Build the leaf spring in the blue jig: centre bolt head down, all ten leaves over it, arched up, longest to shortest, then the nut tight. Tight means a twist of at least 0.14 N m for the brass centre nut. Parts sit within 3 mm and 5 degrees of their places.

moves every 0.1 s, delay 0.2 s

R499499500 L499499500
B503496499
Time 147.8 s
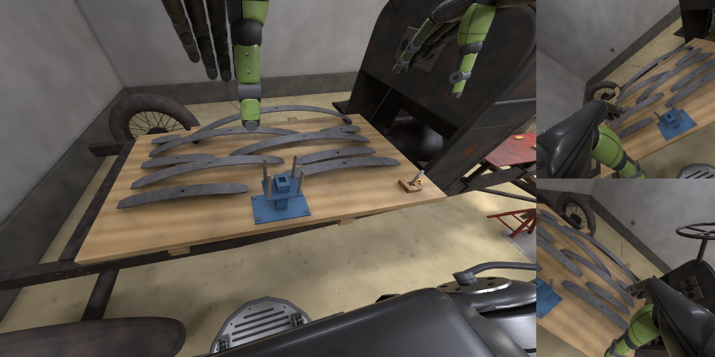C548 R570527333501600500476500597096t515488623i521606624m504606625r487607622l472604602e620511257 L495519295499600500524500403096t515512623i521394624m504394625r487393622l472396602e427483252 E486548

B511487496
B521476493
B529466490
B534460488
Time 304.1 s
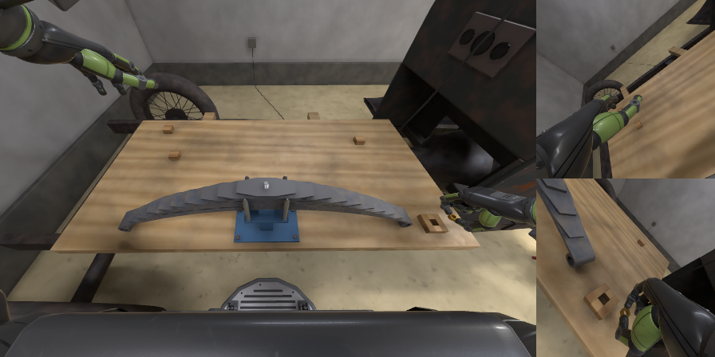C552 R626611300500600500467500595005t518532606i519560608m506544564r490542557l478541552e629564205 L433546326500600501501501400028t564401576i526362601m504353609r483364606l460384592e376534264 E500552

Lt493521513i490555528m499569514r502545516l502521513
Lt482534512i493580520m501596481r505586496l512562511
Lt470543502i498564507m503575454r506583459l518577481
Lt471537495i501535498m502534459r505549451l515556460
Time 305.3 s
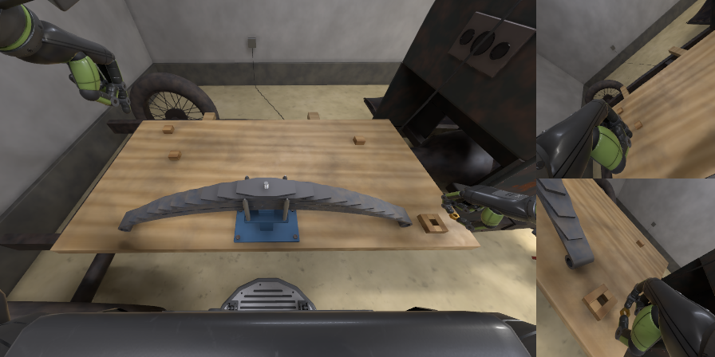C552 R625608301500600500467500594005t518532606i519560608m506544564r490542557l478541552e629564205 L433546326500600501501501400000t521456580i517452624m506456574r490460566l477462560e376534264 E500552

R466471512500485500500
R459472514500481500500e510492528
R456473515499480500500t499501500i500494497e510491534 Le500497498
R456473515499480501500
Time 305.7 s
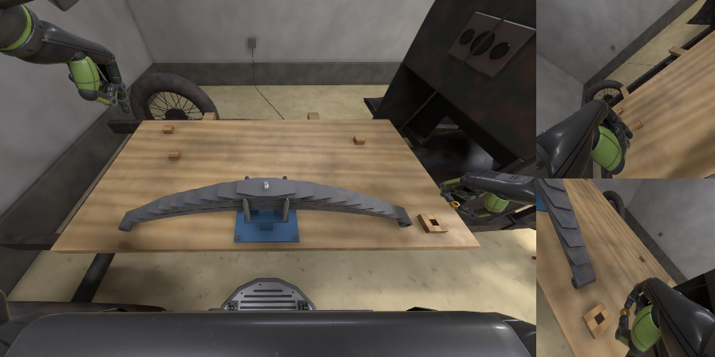C552 R611594305500600501447499585005t518532606i519560608m506544564r490542557l478541552e633560214 L433546326500600501501501400000t521456580i517452624m506456574r490460566l477462560e376534264 E500552

R456473515500480501500
R456474514500480501500
R456474514500479501500t500503498i501496497
R456473515500479501500
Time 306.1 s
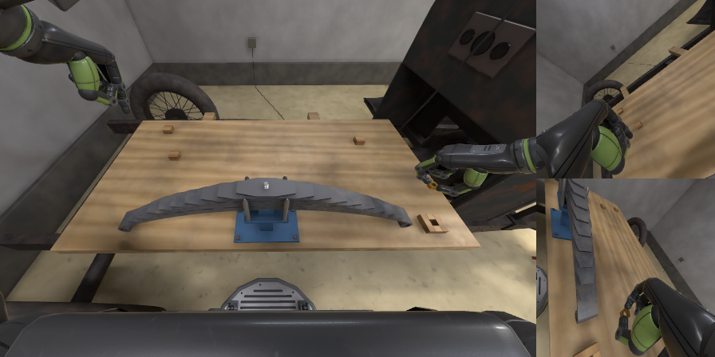C552 R594584311499600500426500568005t518531607i518559608m506544564r490542557l478541552e636553231 L433546326500600501501501400000t521456580i517452624m506456574r490460566l477462560e376533263 E500552

R456474514500480501500
R455476512500479501500
R453478510500478501500e487475545
R451480507500478501500e483474544
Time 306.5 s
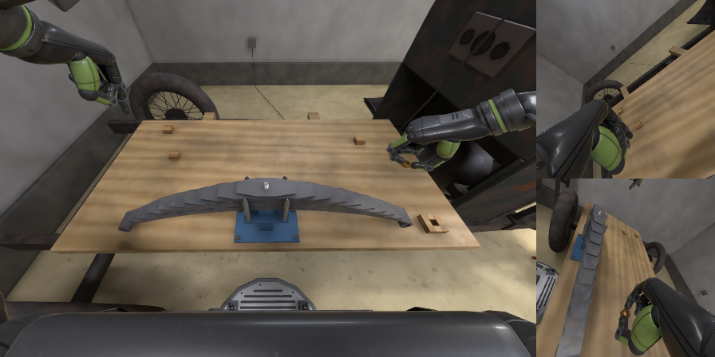C552 R575572317499600500409499541005t518532607i518560607m506544564r490542557l478541552e634543251 L433546326500600501501501400000t521456580i517452624m506456574r490460566l477462560e376533263 E500552

R450483504501478501500e480478542
R449486500500477501500e476480542
R449489497500476501500
R448492494500476501500
